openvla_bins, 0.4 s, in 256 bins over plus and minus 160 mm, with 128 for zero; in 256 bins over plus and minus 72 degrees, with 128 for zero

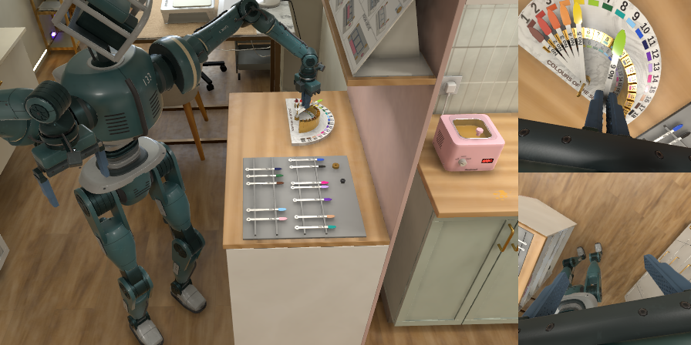R -376 26 986, 1 73 68, -68 50 -53, 110. L 187 -273 1889, 1 74 68, 55 56 -62, 7. Base. Camera 1191, -1 -73 -68

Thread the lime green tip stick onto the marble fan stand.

128 128 128 128 128 128 255 130 107 155 128 124 124 0 128 128 128
